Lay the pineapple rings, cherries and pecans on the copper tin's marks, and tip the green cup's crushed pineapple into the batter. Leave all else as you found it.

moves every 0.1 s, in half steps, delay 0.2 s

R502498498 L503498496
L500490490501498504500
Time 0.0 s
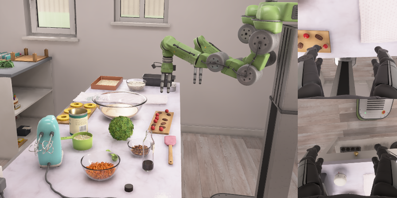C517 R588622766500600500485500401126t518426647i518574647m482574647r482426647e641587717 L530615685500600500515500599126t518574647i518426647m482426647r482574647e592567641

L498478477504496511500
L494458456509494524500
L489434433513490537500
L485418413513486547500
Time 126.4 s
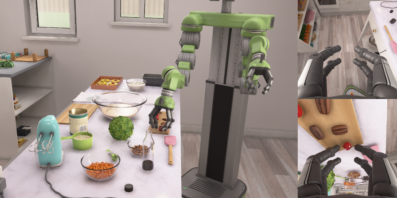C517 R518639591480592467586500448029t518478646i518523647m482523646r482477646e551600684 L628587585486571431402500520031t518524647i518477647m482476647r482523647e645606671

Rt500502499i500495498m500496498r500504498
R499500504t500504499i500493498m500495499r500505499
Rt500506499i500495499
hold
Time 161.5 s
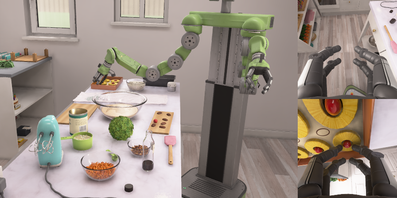C517 R413638788453586518464500407023t518481647i518519647m482513645r482487645e513612763 L627586585486571431402500520031t518524647i518477647m482476647r482523647e645606671

R514442482t500499499
R531438457500498500500
R548446432500496498500
R563460407498494498500m500501500r500499500
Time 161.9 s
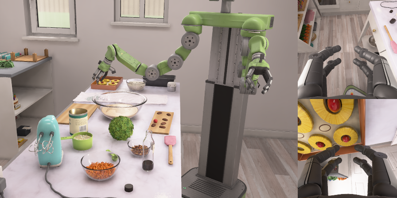C517 R415629785453586518465500406034t518475647i518525647m482524647r482476647e512611761 L627586585486571431402501520031t518524647i518477647m482476647r482523647e645606671

R572470392498492498500
R575476387498490498500
R576478385498488498500
R578480385500488498500
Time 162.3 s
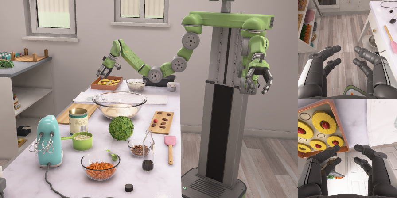C517 R428621765452587515469500405033t518475646i518525647m482525647r482475647e520614752 L627587585486571431402501520031t518524647i518477647m482476647r482523647e645606671

R578480385501486496500
R578478385499484496500
R578478385498482498500
R578480385500482498500
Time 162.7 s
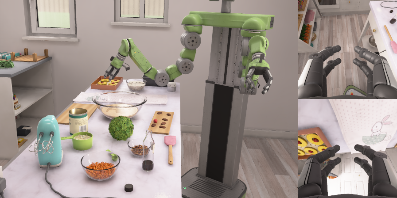C517 R443617741452587511478500402033t518475646i518525647m482525647r482475647e529616743 L627586585486571431402501520031t518524647i518477647m482476647r482523647e645606671

R577480387500480498500
R578478385498478498500
R578478385498478498500
R575480387500478498500
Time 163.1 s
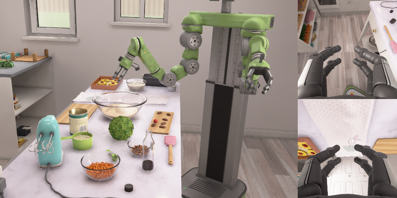C517 R459612716451587504492500400033t518475646i518525647m482525647r482475647e538613735 L628587585486571431402501520031t518524647i518477647m482476647r482523647e645606671

R575482387500476500500
R577484387500476500500
R577486387498476500500
R577490387498476500500
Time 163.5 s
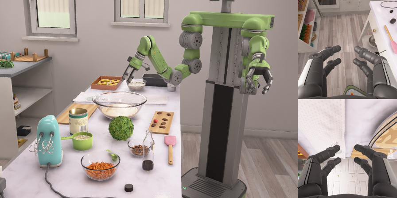C517 R474608691451587497508501400033t518475646i518525647m482525647r482475647e545609728 L628587585486571431402500520031t518524647i518477647m482476647r482523647e645606671

R576492385498476500500
R575498387498478500500
R575502387498478500500
R575508387500480500500
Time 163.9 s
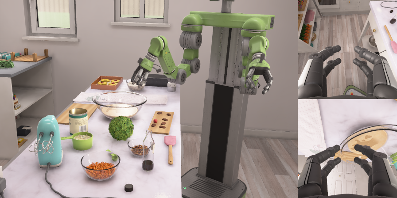C517 R490606667452587488524501403033t518475646i518525647m482525647r482475647e550606718 L628587585486571431402500520031t518524647i518477647m482476647r482523647e645606671

R575514387500482500500
R572528392498484502500
R569542399496484501500
R558558414496486499500
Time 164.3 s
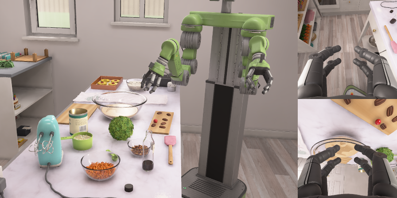C517 R506609642454587483537501407033t518475646i518525647m482525647r482475647e554607705 L628587585486571431402500520031t518524647i518477647m482476647r482523647e645606671

R546566432498490500500
R529558455498494500500
R517542477
R506522491
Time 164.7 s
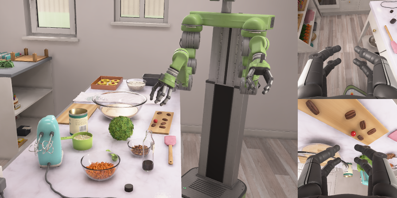C517 R517621625455587479544501410033t518475646i518525647m482525647r482475647e559612699 L628587585486571431402500520031t518524647i518477647m482476647r482523647e645606671

R502506500498498502500
hold
hold
hold
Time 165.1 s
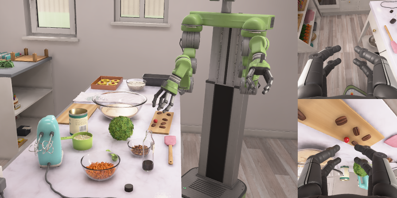C517 R519625622455586477545500411033t518475646i518525647m482525647r482475647e560614699 L628587585486571431402500520031t518524647i518477647m482476647r482523647e645606671

hold
R497500504
R497500505
Re501468516
hold
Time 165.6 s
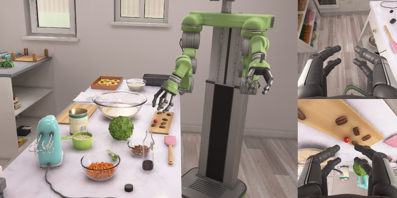C517 R518625622455586477545500411033t518475646i518525647m482525647r482475647e559614700 L628587585486571431402500520031t518524647i518477647m482476647r482523647e645606671

hold
R494508501500500498500
R488520498
R479536492
R476546489
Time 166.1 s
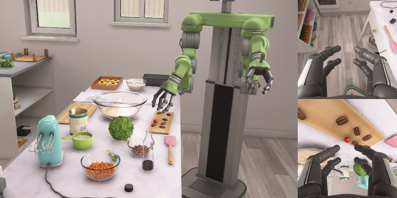C517 R517627622455587477545500411033t518475646i518525647m482525647r482475647e559615700 L628587585486571431402500520031t518524647i518477647m482476647r482523647e645606671

R475544491
R479538494
R487524495
R494512499
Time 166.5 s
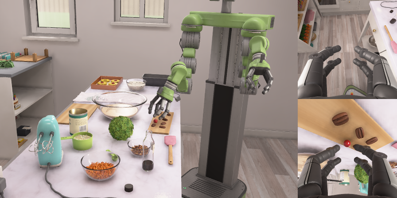C517 R513636620456587478545500411033t518475646i518525647m482525647r482475647e557617701 L628587585486571431402500520031t518524647i518477647m482476647r482523647e645606671

R498502502
hold
hold
R499500504t500505500i500494500m500494500r500506500
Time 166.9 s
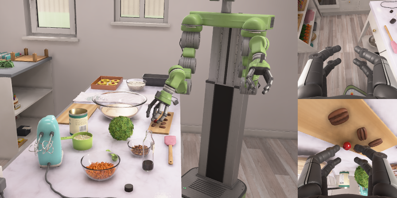C517 R511638619456587477545500411033t518475646i518525647m482525647r482475647e557617701 L628587585486571431402500520031t518524647i518477647m482476647r482523647e645606671

Rt500510500i500489500m500488500r500512500
R500500502t500511500i500489500
Rt500503499i500495498m500495498r500505498
Rt500502499i500495498m500496498r500504498
Rt500504499i500493498m500495498r500505498
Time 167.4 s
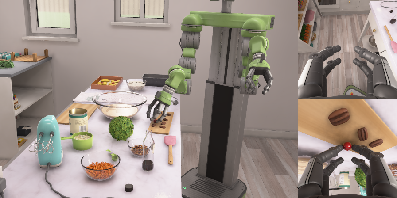C517 R511639619456587477545500411017t518484647i518517647m482515647r482485647e557617701 L628587585486571431402500520031t518524647i518477647m482476647r482523647e645606671

hold
Rt500505499
hold
hold
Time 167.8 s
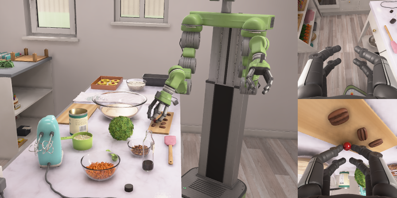C517 R511639619456587477545500411016t518484647i518516647m482510645r482490645e557617701 L628587585486571431402500520031t518524647i518477647m482476647r482523647e645606671

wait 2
R501494504
R503488505
R511470508
R517448518
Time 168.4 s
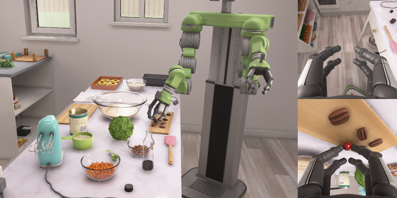C517 R511638619456587477545500411016t518484647i518516647m482509645r482491645e557617701 L628587585486571431402500520031t518524647i518477647m482476647r482523647e645606671

R516420534500502500500
R508400551500504500500
R487396575500508500500
R463408595500512500500
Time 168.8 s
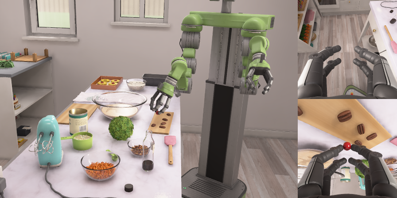C517 R514622625455586477544500410016t518484647i518516647m482509645r482491645e557614700 L628587585486571431402500520031t518524647i518477647m482476647r482523647e645606671

R445432615500518500500
R438456628500522500500
R434476640502524502500
R433490642502526502500
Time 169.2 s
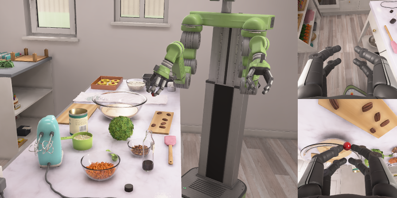C517 R505608648453586481534498406016t518484647i518516647m482509645r482491645e554609710 L628587585486571431402500520031t518524647i518477647m482476647r482523647e645606671

R433500644502528502500
R431504641502532502500
R431508641502534502500
R433512642502534502500
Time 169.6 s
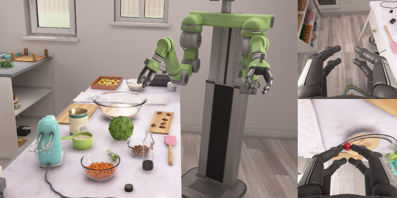C517 R491607677449585490516498401016t518484647i518516647m482509645r482491645e553610727 L628587585486571431402500520031t518524647i518477647m482476647r482523647e645606671

R433514642502536502500
R433514642502536502500
R433514642502536502500
R433514642502536502500
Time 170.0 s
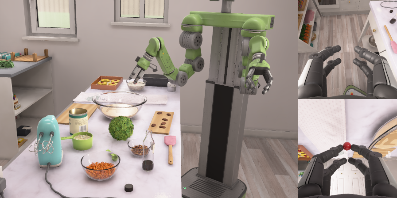C517 R477610707447585503491498400016t518484647i518516647m482509645r482491645e551614737 L628587585486571431402500520031t518524647i518477647m482476647r482523647e645606671

R433516644503536505500
R433516644503536505500
R433514642504534503500
R433512642504530503500
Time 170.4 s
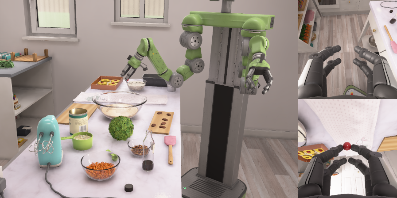C517 R463613736448584516467498406016t518484647i518516647m482509645r482491645e544618743 L628587585486571431402500520031t518524647i518477647m482476647r482523647e645606671

R433514644503528505500
R433514644503526505500
R435512642504524503500
R435512642504522503500
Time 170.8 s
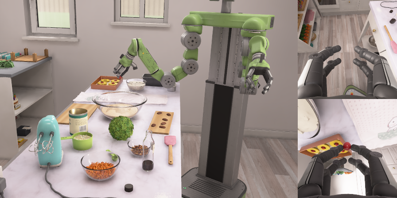C517 R449616766451583528449499414016t518484647i518516647m482509645r482491645e533620750 L627587585486571431402500520031t518524647i518477647m482476647r482523647e645606671

R435512642503520505500
R435512642505518505500
R435512642505516505500
R435514642503514505500
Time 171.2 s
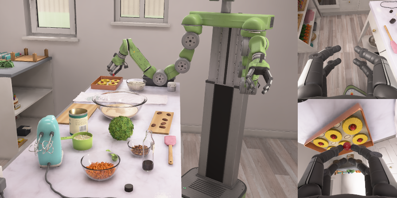C517 R436619795455582536437500422016t518484647i518516647m482509645r482491645e522617761 L627586585486571431402500520031t518524647i518477647m482476647r482523647e645606671

R438512637503512505500
R445510626505510505500
R459506596
R475502562504504503500
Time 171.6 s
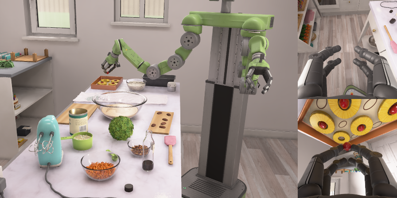C517 R423622824457580542430500428016t518484647i518516647m482509645r482491645e513609773 L627586586486571431402500520031t518524647i518477647m482476647r482523647e645606671

R490500531502502502500
hold
hold
hold
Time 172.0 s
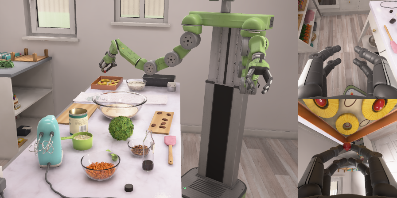C517 R419623832457579543429500429016t518484647i518516647m482509645r482491645e510605777 L627586585486571431402500520031t518524647i518477647m482476647r482523647e645606671

hold
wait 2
R504498499
hold
hold
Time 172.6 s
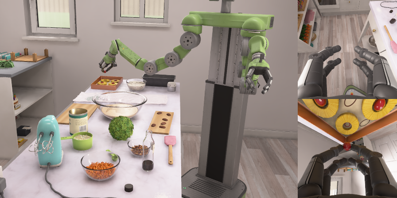C517 R419623832457579543429500429016t518484647i518516647m482509645r482491645e511606777 L627586585486571431402501520031t518524647i518477647m482476647r482523647e645606671

hold
R502508500
R502520498
R504538499
R502548498
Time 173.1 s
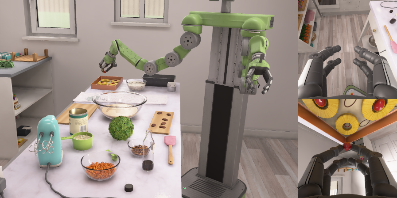C517 R419624832457579543429500429016t518484647i518516647m482509645r482491645e511607777 L627586585486571431402500520031t518524647i518477647m482476647r482523647e645606671

R502550498500500502500
R504542501
R504528501
R504514501
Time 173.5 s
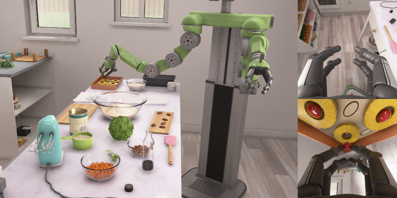C517 R419634831457579543429500429016t518484647i518516647m482509645r482491645e514610776 L627586585486571431402500520031t518524647i518477647m482476647r482523647e645606671

R502504500
R502500500
hold
hold
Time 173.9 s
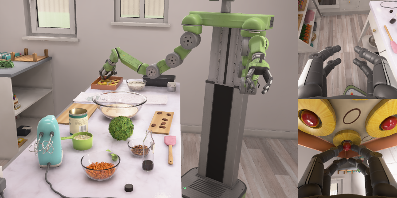C517 R419637832456579543429500429016t518484647i518516647m482509645r482491645e514611775 L627586585486571431402500520031t518524647i518477647m482476647r482523647e645606671

hold
hold
R504496499
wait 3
Rt500503499i500498499
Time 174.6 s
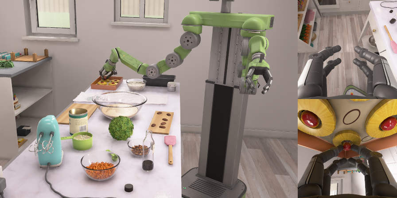C517 R419637831456579543429500429016t518484647i518516647m482509645r482491645e514611775 L627586585486571431402500520031t518524647i518477647m482476647r482523647e645606671

R502500500t500499500i500499500
Ri500501500m500501500r500499500
Rt500498500i500502500m500502500r500498500
Rt500498500m500503500r500497500
R504496501t500497500i500503500m500504500r500496500
R504490501t500494500i500507500m500510501r500490501
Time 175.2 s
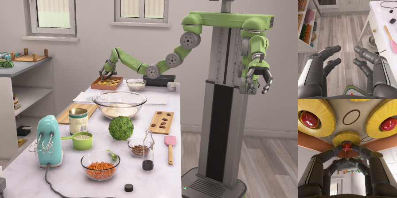C517 R419638831456579543429500429020t518482647i518518647m482511645r482489645e514611775 L627586585486571431402500520031t518524647i518477647m482476647r482523647e645606671

R504480501i500506500m500510502r500490502
R502460500m500509502r500491502
R502444500
R502444500
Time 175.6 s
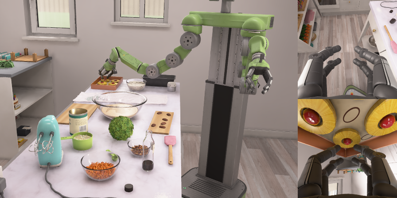C517 R419634831456579543429500429031t518476647i518524647m482521646r482479646e514610776 L627586585486571431402501520031t518524647i518477647m482476647r482523647e645606671

R502458500m500502500r500498500
R504476501
hold
hold
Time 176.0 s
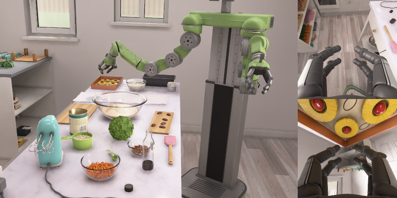C517 R419625831456579543429500429032t518476647i518524647m482524647r482476647e512607777 L627586585486571431402500520031t518524647i518477647m482476647r482523647e645606671

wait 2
R502498500
Rt500493502i500507502m500507502r500493502
Rt500477504i500523504m500523504r500477504
Rt500464502i500539501m500539502r500461502
Rt500460498i500542498m500542498r500458498
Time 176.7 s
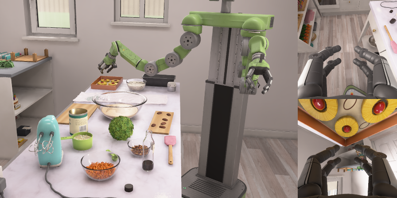C517 R419625831456579543429500429048t518467649i518532649m482532649r482468649e511607777 L627586585486571431402500520031t518524647i518477647m482476647r482523647e645606671

Ri500530496
Rt500485496
Rt500495498m500505498r500495498
Ri500501499
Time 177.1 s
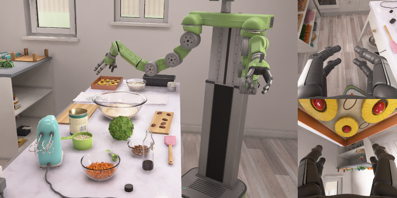C517 R419625831456579543429500429126t518428647i518573648m482572647r482428647e511607777 L627586585486571431402500520031t518524647i518477647m482476647r482523647e645606671

hold
R504498499t500505501i500497500m500498500r500502500
R511496486500498500500t500514500i500492500m500492500r500508500
R518494469502496502500i500489500m500488500r500512500
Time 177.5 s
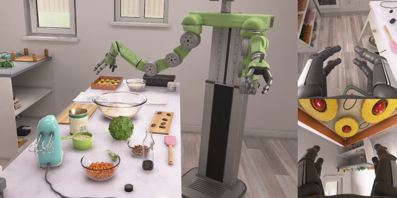C517 R419625831456579543429500429126t518427646i518573647m482573647r482427647e512607776 L627586585486571431402500520031t518524647i518477647m482476647r482523647e645606671

R530490441502492502500t500509500i500490500m500489500r500511500
R543488417501490504500t500505500i500490500m500489500r500511500
R553486396501488504500t500504500i500490500m500489500r500511500
R559486385499484504500t500504500i500490500m500489500r500511500
